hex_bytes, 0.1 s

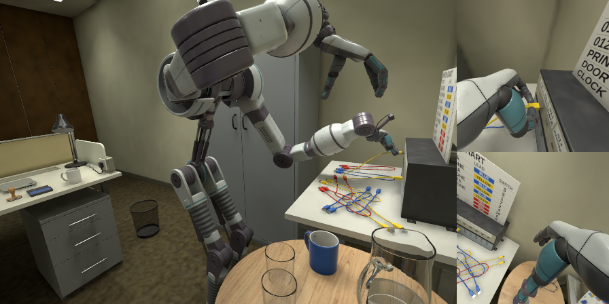R 366 16 696, 1 100 -1, 80 -2 -59, 119, tips 21 -14 152, 30 130 154, 6 130 154. L 790 327 1047, 55 79 -29, -47 0 -88, 1, tips 24 -43 133, 27 -72 136, 9 -56 78. Base. Camera 1251, -2 24 97, 100 7 0

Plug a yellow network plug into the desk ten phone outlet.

80080080080080080000080080080080080080080080080081180D812800800800FFF800800800800800800800800800800800800
